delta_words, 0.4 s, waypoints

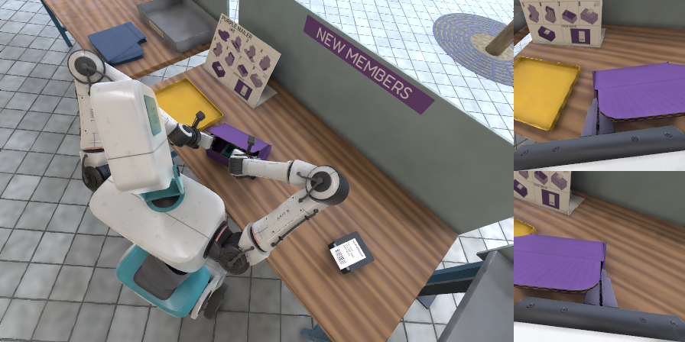R 84 873 554, 30 76 58, 87 3 -49, 2. L -111 873 657, 31 76 57, 89 -2 -45, 2. Base. Camera 986, 8 86 50, 100 -10 0

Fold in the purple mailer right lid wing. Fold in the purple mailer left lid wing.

R up 2 near 1 tipaway 0 open 12 L right 1 up 1 away 1 tipaway 0 close 2 B500500500
